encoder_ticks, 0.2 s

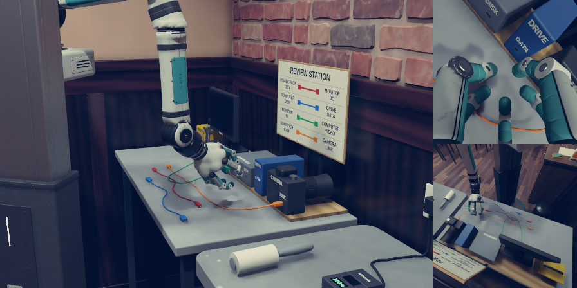R joints 92 71 107 -58 -50 112, 207 -512 95, 63 -44 -63, -71 -65 -26, 42, tips 0 -30 147, 28 -9 146, 17 24 147, -17 23 146, -27 -9 146. Torso joints 872. Base. Camera -1182 -823 550, 94 24 -24, 25 -97 -1
3092,2855,3265,1385,1484,3323,42,0,-30,147,28,-9,146,17,24,147,-17,23,146,-27,-9,146,872,0,0,2048

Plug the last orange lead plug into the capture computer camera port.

3049,2844,3294,1344,1489,3293,42,0,-30,147,27,-9,147,17,23,146,-17,24,146,-28,-9,146,872,0,0,2048
